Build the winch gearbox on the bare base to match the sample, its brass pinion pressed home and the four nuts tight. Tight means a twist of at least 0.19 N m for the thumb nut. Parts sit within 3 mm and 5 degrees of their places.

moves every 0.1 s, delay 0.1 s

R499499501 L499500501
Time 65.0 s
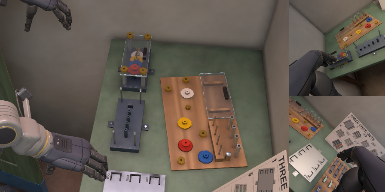C550 R466714376500600500599500512096t515488623i521606624m504606625r487607622l472604602e395715338 L434711492500600500401500488096t515512623i521394624m504394625r487393622l472396602e394690425

Lm500502500
Li498500500m500519499r500511501l500502501
Li496500500m500544485r500542494l502524507
Li495500500m501555462r502563467l506554496
Lm502541456r503551448l507561468
Li498500500m502518469l505539455
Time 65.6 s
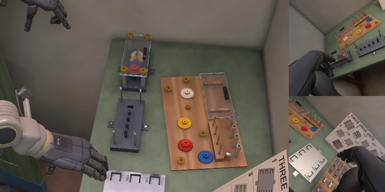C550 R466714376500600500599500512096t515488623i521606624m504606625r487607622l472604602e395715338 L434711492500600500401500488076t515512623i517395624m505447599r488449603l476437606e394690425

Lm501504487l501511465
Lm500501494l500499484
Lm500500495r500499495l500499494
Ll501500497 B502500497
B507500488
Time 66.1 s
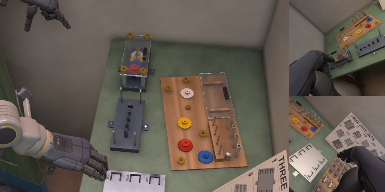C550 R466713376500600500599500512096t515488623i521606624m504606625r487607622l472604602e395715338 L434711492500600500401500488072t515512623i515395624m506456575r490460568l478461561e394690425

Lr500500499 B513501475
L501500500 B520501463
B526501452
B532501443
B536501436
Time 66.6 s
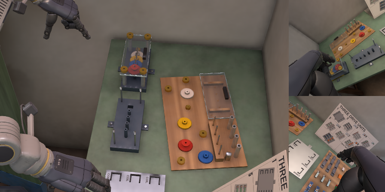C550 R469713361500600500600500498096t515488623i521606624m504606625r487607622l472604602e394715334 L452711480500600500400500501072t515512623i515394624m506456574r490460566l479461560e403690420

B538500431
B540500427
B541500424
B541500425
B539500428
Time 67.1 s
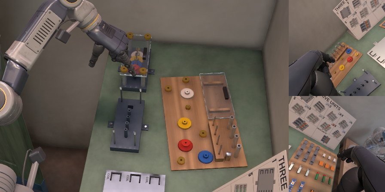C550 R469713328500600500596500471096t515488623i521606624m504606625r487607622l472604602e389715323 L486711447500600500404500529072t515512623i515394624m506456574r490460566l479461560e421690403

B537500432
B533500439
B529501448
B523501457
B517501468
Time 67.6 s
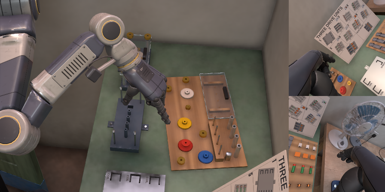C550 R462714300500600500586500450096t515488623i521606624m504606625r487607622l472604602e383715314 L507711413500600500414500550072t515512623i515394624m506456574r490460566l479461560e434690384

B511500480
hold
hold
hold
hold
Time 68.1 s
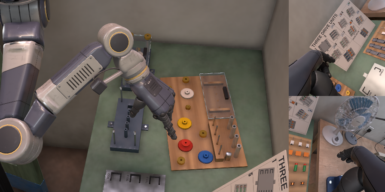C550 R459713295500600500584500445096t515488623i521606624m504606625r487607622l472604602e381715312 L509711405500600500416500555072t515512623i515394624m506456574r490460566l479461560e436690379

hold
hold
hold
hold
R498499502
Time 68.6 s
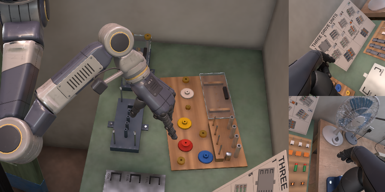C550 R460714295500600500584500445096t515488623i521606624m504606625r487607622l472604602e381715312 L510711405500600500416500555072t515512623i515394624m506456574r490460566l479461560e436690379

hold
hold
L501499501
L505496500500501498500
R500499501 L509492499499502495500
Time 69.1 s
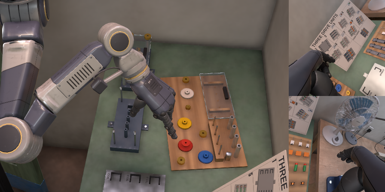C550 R459714295500600500584500445096t515488623i521606624m504606625r487607622l472604602e381715312 L510711405501600500417501555072t515512623i515394624m506456574r490460566l479461560e437690379

L513487497499503493500e508502502
L518483496499504491500e512504503
L522479495499505489500e516503503
L525474495500506487500e517503502
L526469493500507484500e519503505
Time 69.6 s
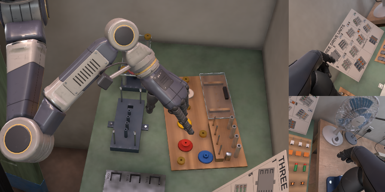C550 R459714295500600500584500445096t515488623i521606624m504606625r487607622l472604602e381715312 L520702402517599498422514561072t515512623i515394624m506456574r490460566l479461560e442691380

L527465492501508482500e521504507
L528461492502509481500e524505508
L528458491503510480500e527505510
L526456489504511479500e528506512
L523455488506512478500e528506514
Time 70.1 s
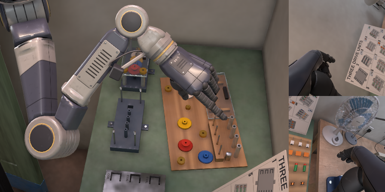C550 R459714295500600500584500445096t515488623i521606624m504606625r487607622l472604602e381715312 L539678396553585497446536576072t515512623i515394624m506456574r490460566l479461560e458694385

L520455486508512478500e529506517
L517457484509513478500e530506520
L514461482511514479500e530506523
L511467480513515480500e530506526
L508475478515515481500e528507528
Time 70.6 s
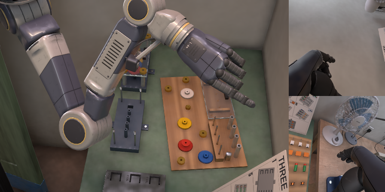C550 R459713295500600500584500445096t515488623i521606624m504606625r487607622l472604602e381715312 L549656387579562495478535591072t515512623i515394624m506456574r490460566l479461560e471696393

L506484477516516483500e527507530
L505493476516516486500e526506533
L504503477517516488500e523505535
L504514480518516490500e521505537
L504523483518516494500e519504539
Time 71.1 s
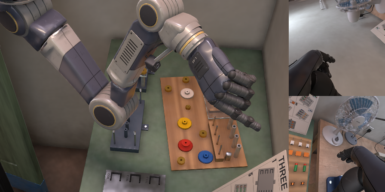C550 R459714295500600500584500445096t515488623i521606624m504606625r487607622l472604602e381715312 L553652372590540485516500599072t515512623i515394624m506456574r490460566l479461560e488699414

L502523488514515499500e520498540
L499514496507512506500e523490542
L496507504502509512500e525483544
L494507511500507516500e522480545
L494511517501504519500e517479546
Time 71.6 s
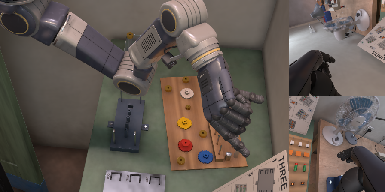C550 R459714295500600500584500445096t515488623i521606624m504606625r487607622l472604602e381715312 L552661369582551474536489593072t515512623i515394624m506456574r490460566l479461560e498695433

L495514523502502520500e513478546
L495516527503500521500e508479545
L495517530503498522500e504479543
L495516532503496522500e501479541
L494516533503494521500e498481538
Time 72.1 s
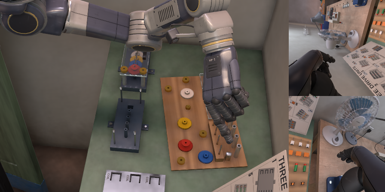C550 R460714295500600500584500445096t515488623i521606624m504606625r487607622l472604602e381715312 L549672385552582479537500593072t515512623i515394624m506456574r490460566l479461560e503682463

L494514533503493520500e496483533
L494512532502493519500e494484531
L495510530502493517500e493484528
L495508528502493515500e492487524
L495507524501493514500e492489520
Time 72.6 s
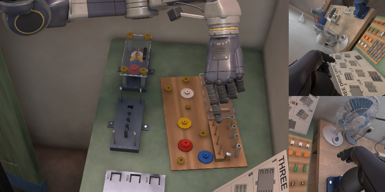C550 R460713295500600500584500445096t515488623i521606624m504606625r487607622l472604602e381715312 L546679400526596487524507597072t515512623i515394624m506456574r490460566l479461560e500675477

L495505520500494512500e493492516
L496503516500495509500e495492512
L496502512501496506500e496494509
L497501508501498504500e498497504
L498500504500499502500e499498502
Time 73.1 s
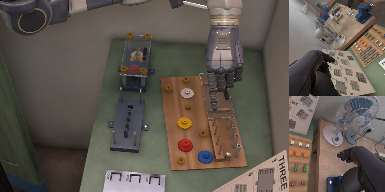C550 R460713295500600500584500445096t515488623i521606624m504606625r487607622l472604602e381715312 L543682410510599490513509599072t515512623i515394624m506456574r490460566l479461560e496671486

hold
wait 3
L498499500
L497499500
hold
L498499500
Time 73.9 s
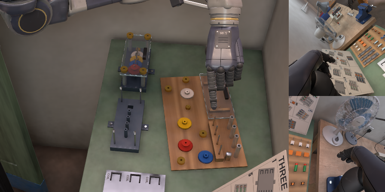C550 R460713295500600500584500445096t515488623i521606624m504606625r487607622l472604602e381715312 L543682410509599489512509599072t515512623i515394624m506456574r490460566l479461560e496670487

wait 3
R499499500 L498501500
Re503501496 L498503500e501504499
Re504503494 L498506500e501506499
Re504503493 L499507500e501508498
Re505503492 L499509500e501510498
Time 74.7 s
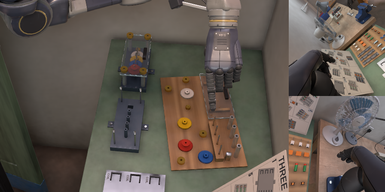C550 R460713295500600500584500445096t515488623i521606624m504606625r487607622l472604602e382716311 L543684410509599489512509599072t515512623i515394624m506456574r490460566l479461560e496672487

Re506504491 L498511500e501512499
Re507505491 L498512501e501513499
Re508505490 L499514501e501514499
Re508505489 L499516500e501516499
Re509505489 L499517500e501517498
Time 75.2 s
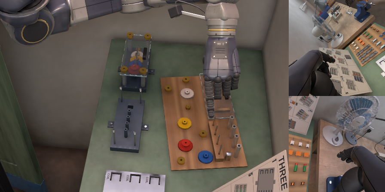C550 R460713295500600500584500445096t515488623i521606624m504606625r487607622l472604602e384719306 L543691410509599489512509599072t515512623i515394624m506456574r490460566l479461560e496679487

R499498500e510505489 L498518500e501519498
Re510505489 L498519500e501520499
Re510505489 L498519500e501520499
Re510505490 L499520501e501520499
Re509505490 L499521501e501521499
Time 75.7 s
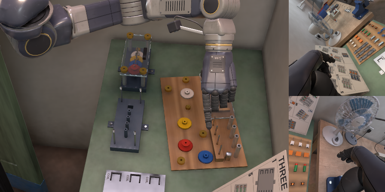C550 R460713295500600500584500445096t515488623i521606624m504606625r487607622l472604602e389722300 L543701410509599489512509599072t515512623i515394624m506456574r490460566l479461560e496690487

Re509504491 L499522500e501521499
Re509504492 L498521500e501521499
Re506502490 L498520500e501520499
Re501498487 L499520500e501520499
R498500500e498496486 L499519500e501519499
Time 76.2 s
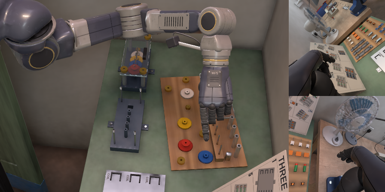C550 R460713295500600500584500445096t515488623i521606624m504606625r487607622l472604602e394724295 L543714410509599489512509599072t515512623i515394624m506456574r490460566l479461560e496701487

Re498496487 L498518500e501520499
Re499496489 L498518501e501520498
Re500497491 L499518500e501519498
Re500498492 L499517500e502517498
R499500501e500498493 L499515500e502516499
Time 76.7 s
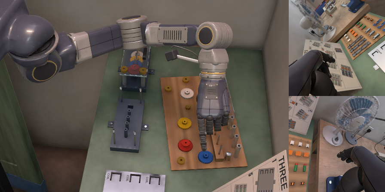C550 R460713295500600500584500445096t515488623i521606624m504606625r487607622l472604602e393722288 L543724410509599489512509599072t515512623i515394624m506456574r490460566l479461560e496712487

Re500499495 L499513500e501515499
Re500499497 L498512500e501513498
Re500500498 L498510501e501511499
Re500500498 L499508501e501509499
L499506500
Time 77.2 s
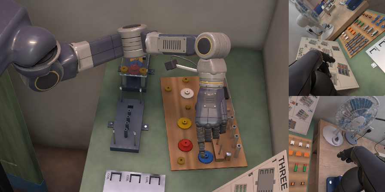C550 R460713295500600500584500445096t515488623i521606624m504606625r487607622l472604602e393721285 L543732410509599490512509599072t515512623i515394624m506456574r490460566l479461560e496721487

R499500500e499500499 L499504500e501504499
L499503500
hold
hold
hold
